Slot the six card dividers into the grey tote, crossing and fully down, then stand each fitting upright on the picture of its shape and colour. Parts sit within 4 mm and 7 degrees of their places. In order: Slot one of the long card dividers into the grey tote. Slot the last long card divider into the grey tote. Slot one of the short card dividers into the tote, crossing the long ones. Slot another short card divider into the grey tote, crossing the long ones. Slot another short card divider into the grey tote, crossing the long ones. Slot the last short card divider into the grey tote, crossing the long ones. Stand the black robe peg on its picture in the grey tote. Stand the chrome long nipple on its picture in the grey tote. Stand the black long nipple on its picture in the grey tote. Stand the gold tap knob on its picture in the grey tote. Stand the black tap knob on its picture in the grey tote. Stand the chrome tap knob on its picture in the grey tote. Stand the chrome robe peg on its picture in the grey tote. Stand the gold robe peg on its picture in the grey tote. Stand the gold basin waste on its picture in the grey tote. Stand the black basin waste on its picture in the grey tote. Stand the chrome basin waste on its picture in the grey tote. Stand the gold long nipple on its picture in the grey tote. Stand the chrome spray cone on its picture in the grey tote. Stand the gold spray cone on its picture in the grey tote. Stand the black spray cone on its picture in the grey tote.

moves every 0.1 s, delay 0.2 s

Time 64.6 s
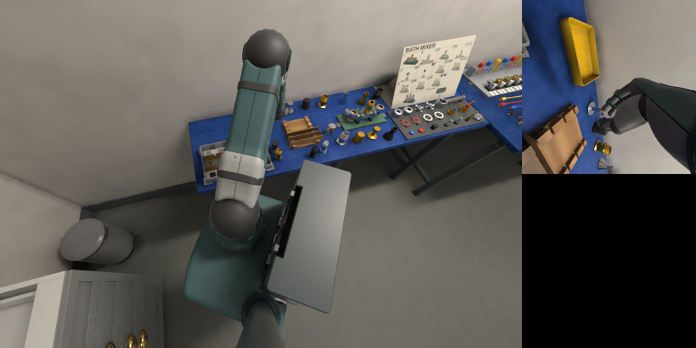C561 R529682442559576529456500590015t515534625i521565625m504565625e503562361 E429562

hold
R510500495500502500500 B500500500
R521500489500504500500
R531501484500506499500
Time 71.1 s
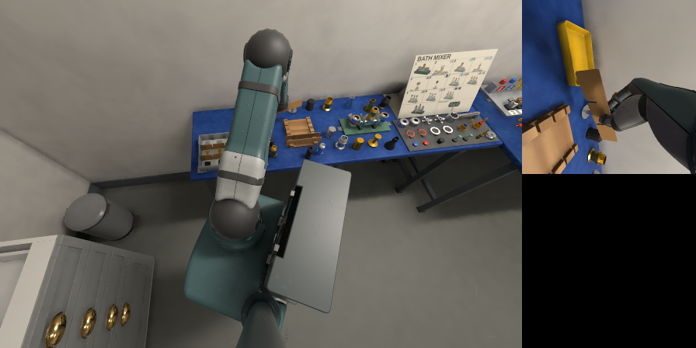C561 R531678448557577527458500591000t516541624i522555626m504555625e502561362 E429562

R499500500 B440497552
B437497557
B433496559
R500500501500500500500 B430496561
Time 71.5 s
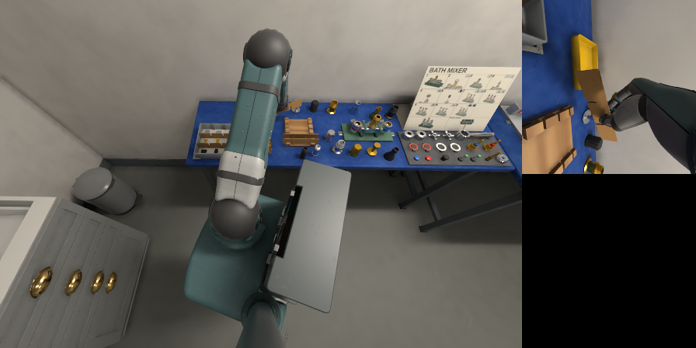C561 R531678448557578527458500591000t516541624i522555626m504555625e502561362 E429562

B429496563
R500500500 B428496564
B426495565
B425495566
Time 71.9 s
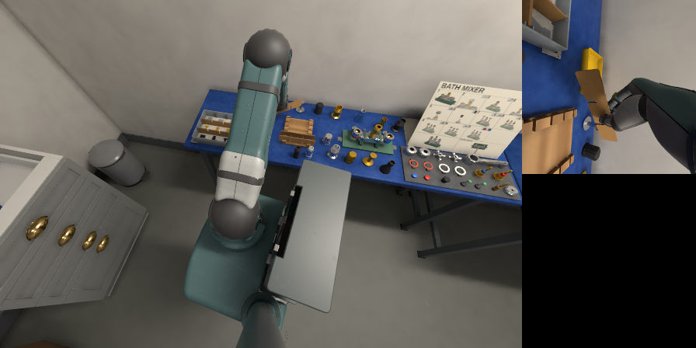C561 R531678448557578527458500591000t516541624i522555626m504555625e503561362 E429562

B425495565
B425495565
B426495565
B427495563
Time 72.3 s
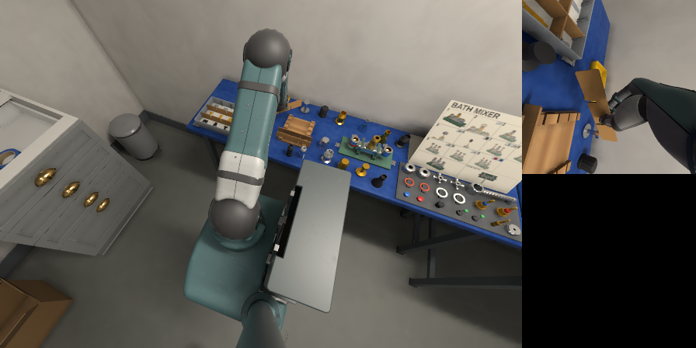C561 R531678448557578527458500591000t516541624i522555626m504555625e501561363 E429562

B429495561
B431496559
B434496557
B437496555
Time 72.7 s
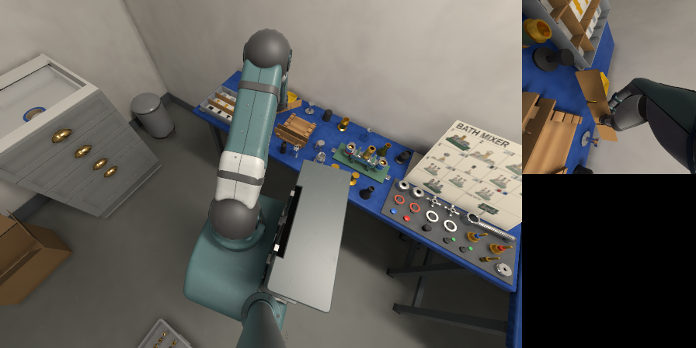C561 R531678448557578527458500591000t516541624i522555626m504555625e501561363 E429562

B441496551
B445497546
B449497542
R500500500 B454498538
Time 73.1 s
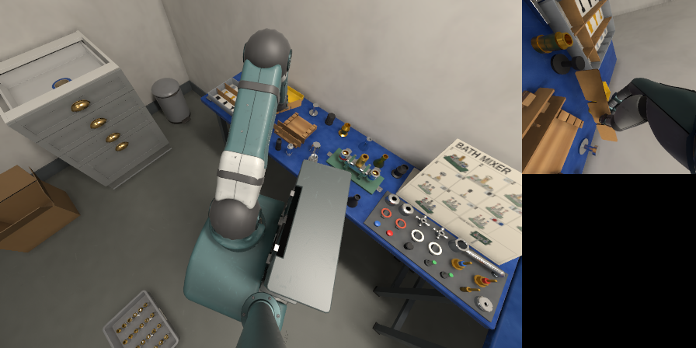C561 R531678448557578527458500591000t516541624i522555626m504555625e503561362 E429562

B458498534
B464498529
R500500501 B469499524
B475499516
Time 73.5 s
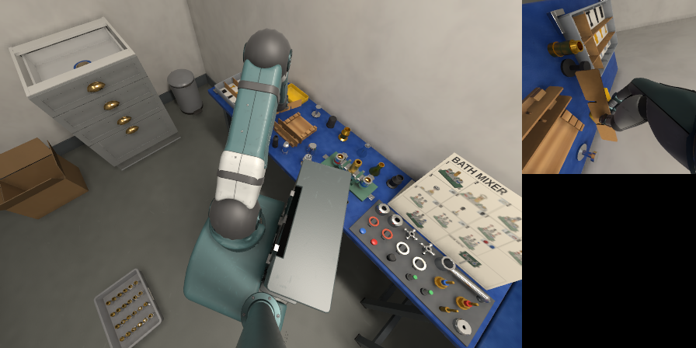C561 R531678448557578527458500591000t516541624i522555626m504555625e503561361 E429562

R501500500 B481499512
B487499509
B493499505
hold
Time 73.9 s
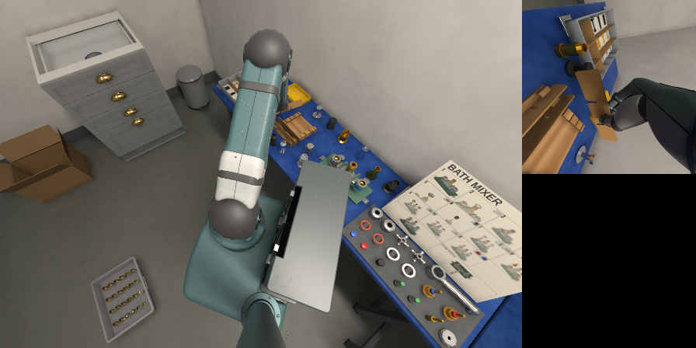C561 R531678448557578527458500591000t516541624i522555626m504555625e502561362 E429562

hold
hold
hold
hold
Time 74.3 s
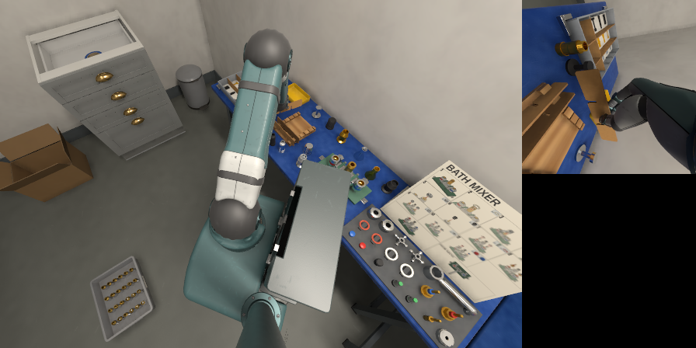C561 R531678448557577526458500591000t516541624i522555626m504555625e503561361 E429562

hold
hold
hold
hold
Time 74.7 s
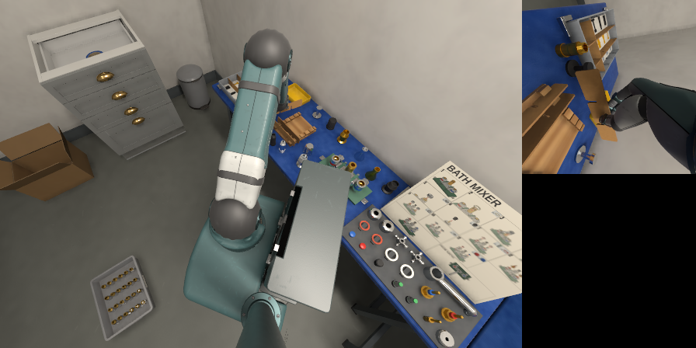C561 R531678448557577526458500591000t516541624i522555626m504555625e503561361 E429562

R491500509500498500500 B500500500
R481500519501497501500
R471500528501495501500
R465500533501494502500
R461499536502494502500
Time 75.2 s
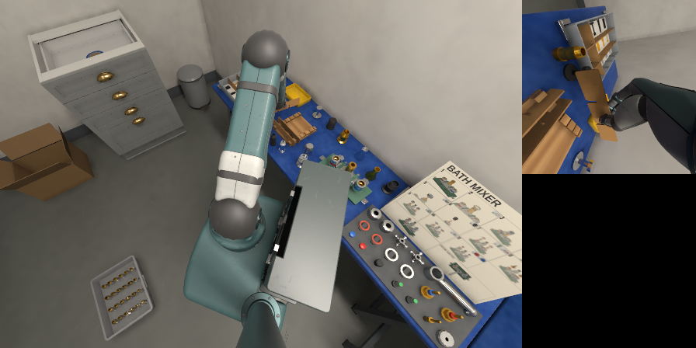C561 R528678452556578528456499590000t516541624i522555626m504555625e501563363 E429562

R461500536502494502500
R461500537502495502500
R461500537502495502500
R461501536502495502500
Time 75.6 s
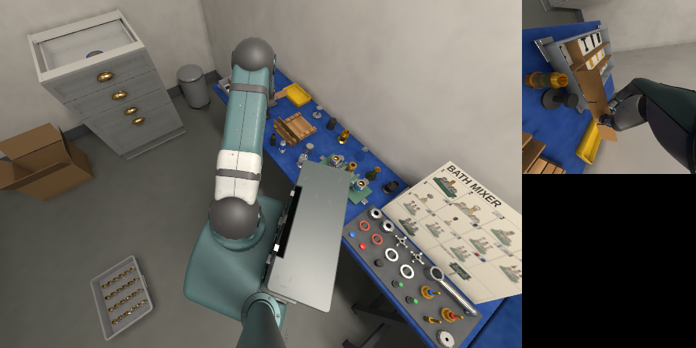C561 R513678467552578534449497586000t516541624i522555626m504555625e495569368 E429562

R462502535502495502500
R464504533501496502500
R467508530501496502500
R471514525
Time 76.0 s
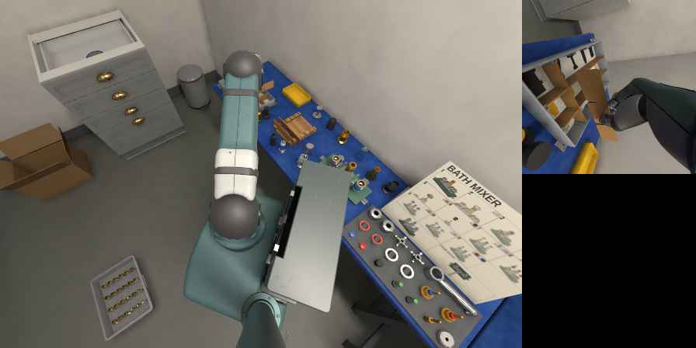C561 R497678483547579539443494582000t516541624i522555626m504555625e488579373 E429562

R478518520502498501500
R485519513
R493517506501499500500
R497510501
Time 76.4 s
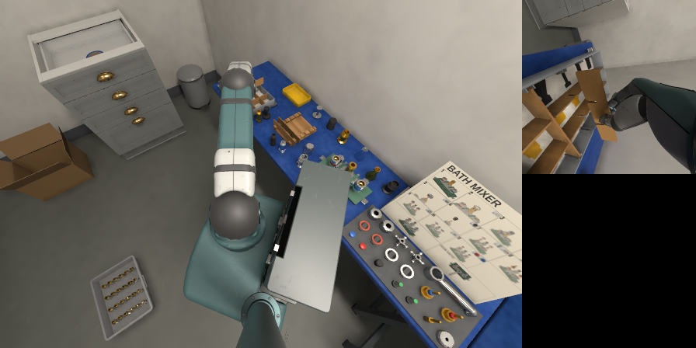C561 R485684494544580542440492579000t516541624i522555626m504555625e484594377 E429562

hold
hold
hold
R501502500
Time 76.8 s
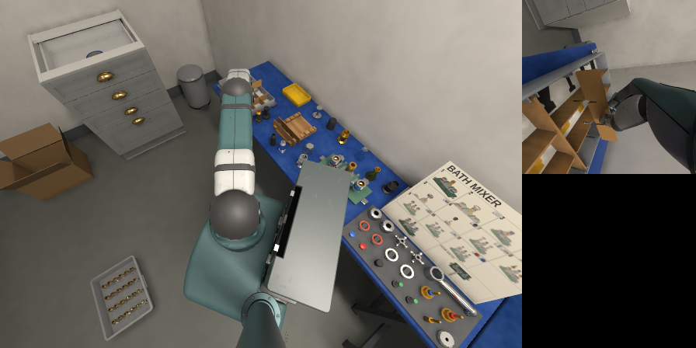C561 R484688496544579543439491579000t516541624i522555626m504555625e483600377 E429562

R502503500501500499500
R502504500
R501505500
R500506500
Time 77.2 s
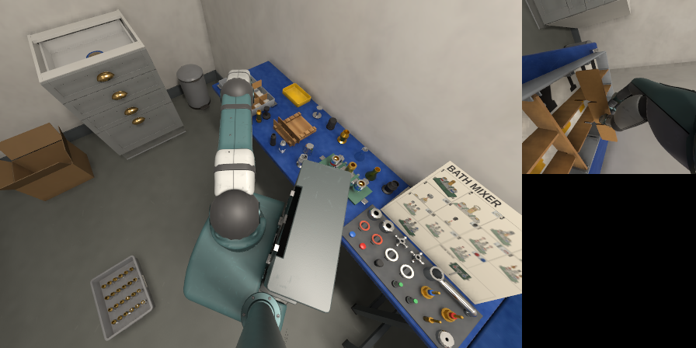C561 R484689496544579543439491579000t516541624i522555626m504555625e483601377 E429562

R500506500
R500507499
R500507499
hold
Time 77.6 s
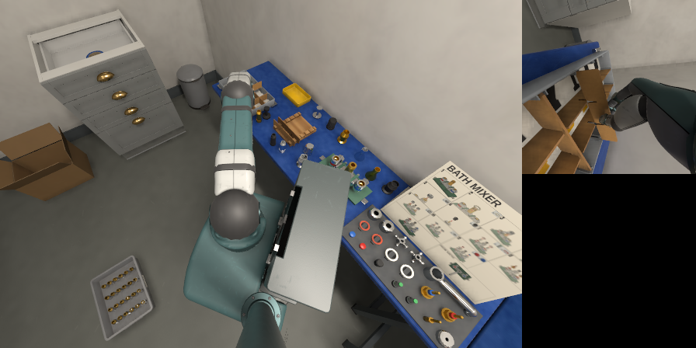C561 R484691496544579544439491579000t516541624i522555626m504555625e483603378 E429562

R500501500500500500500
hold
hold
R500505500
R500510500
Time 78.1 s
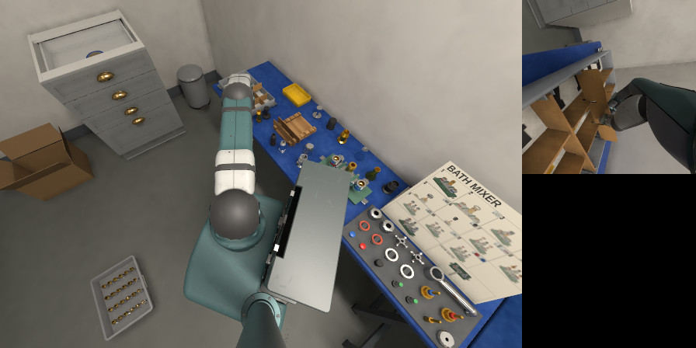C561 R484693495544579543439491579000t516541624i522555626m504555625e483604378 E429562

R500514500
R500514500
R499512500
R499510500
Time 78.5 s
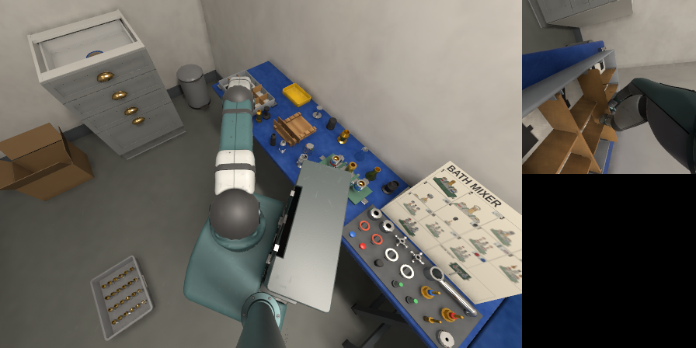C561 R484697495544579543439491579000t516541624i522555626m504555625e483608378 E429562

R500505500
R500502499
hold
hold
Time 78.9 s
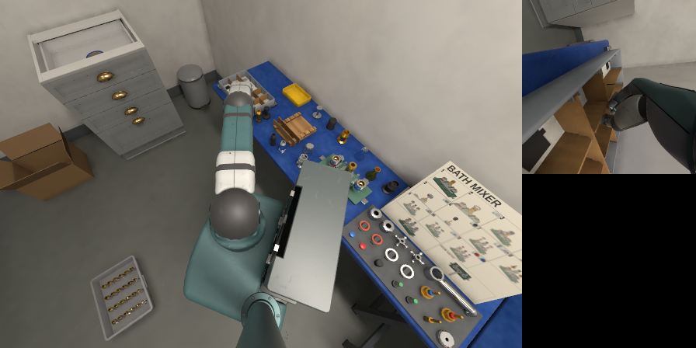C561 R484701496544579543439491579000t515541624i522555626m504555625e483612378 E429562

Rt500492501i500508501m500508500
Rt500486501i500509501m500510499
Rt500483500i499509500m500510499
Rt500493500i500507499m500506500
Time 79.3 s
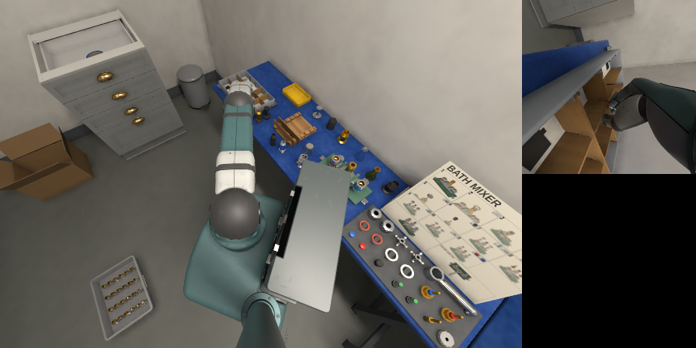C561 R484701495544579543439491579001t515540624i522556626m503557625e483612378 E429562

Rt500502500i500502499m500501501
Rt500507500
hold
hold
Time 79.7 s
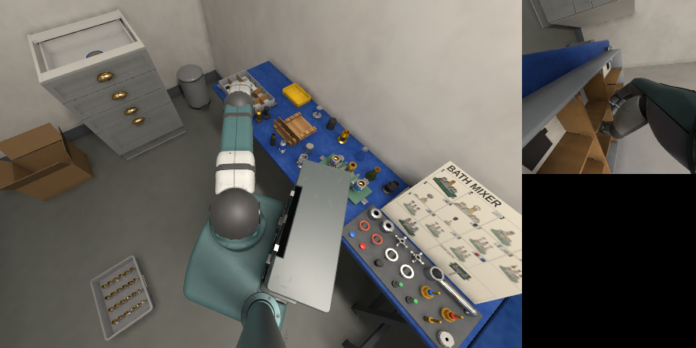C561 R484701495544579543439491579023t515528624i521566626m503567624e483612378 E429562

hold
R501487499
R503474496
R508466489499501499500
